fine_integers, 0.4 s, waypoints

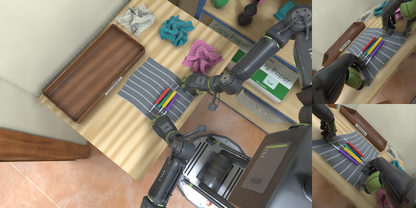R 421 -157 24, 5 5 -100, 98 17 6, 32, tips 15 23 124, 21 70 125, 4 70 126, -12 71 122, -27 73 110. L 416 34 24, 3 -4 -100, -94 34 -5, 33, tips 15 -23 125, 21 -70 125, 4 -70 125, -13 -71 122, -28 -74 110. Base. Camera 375 176 933, 14 -21 -97, -81 -59 1
42108,-15699,2444,20121,23974,1065,3231,1525,2310,12445,2114,7047,12545,398,7036,12567,-1237,7110,12152,-2749,7305,10951,41639,3437,2368,-17968,25714,-827,3263,1475,-2282,12453,2104,-7040,12547,381,-7050,12530,-1273,-7092,12154,-2794,-7360,10951,0,0,0

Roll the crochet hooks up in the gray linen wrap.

41858,-15679,1413,20125,23974,1062,3237,1549,2302,12449,2110,7037,12541,401,7044,12564,-1233,7096,12147,-2743,7325,10951,41682,3497,1399,-18056,25617,-857,3228,1500,-2409,12458,2101,-7048,12545,385,-7058,12527,-1271,-7099,12151,-2790,-7379,10951,1,-21,2
